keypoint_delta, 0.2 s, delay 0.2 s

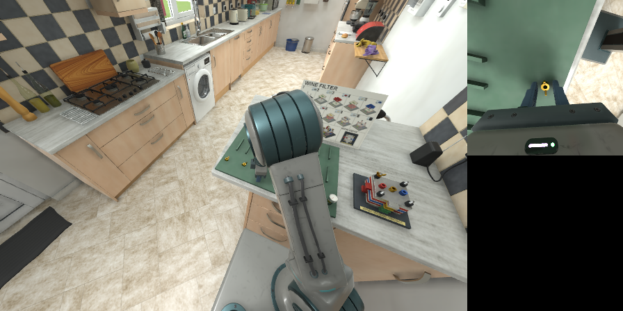R 121 642 413, 1 100 0, -12 0 -99, 30. Base. Camera 670, 0 76 65, 100 0 0

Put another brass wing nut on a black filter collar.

R500501500498499477503499524
